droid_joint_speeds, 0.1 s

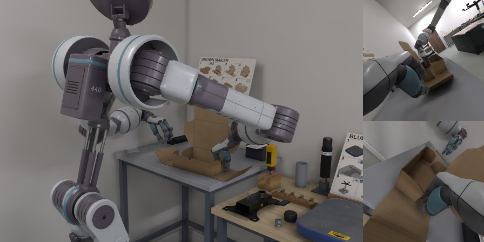R joints 79 34 -89 90 87 -43 -50, 671 12 23, 19 0 -98, -7 100 -1, 0, tips 19 44 153, 27 60 153, 6 63 153. L joints 42 35 2 64 100 -106 -89, 645 414 101, 2 -54 -84, -3 84 -54, 26, tips 22 -35 153, 30 -81 155, 6 -81 154. Torso joints 531. Base. Camera -732 -1121 637, 69 70 -21, 71 -70 0

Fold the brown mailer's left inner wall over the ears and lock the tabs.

[0.00, 0.00, 0.00, 0.00, 0.00, 0.00, 0.00, 1.00, 0.000, 0.000, 0.000, 0.000, 0.000, 0.000, 0.000, 0.000, 0.000, 0.00, 0.00, 0.00, -0.01, 0.00, 0.00, -0.01, 0.78, 0.000, 0.000, 0.000, 0.000, 0.000, 0.000, 0.000, 0.000, 0.000, 0.000, 0.000, 0.000, 0.00]
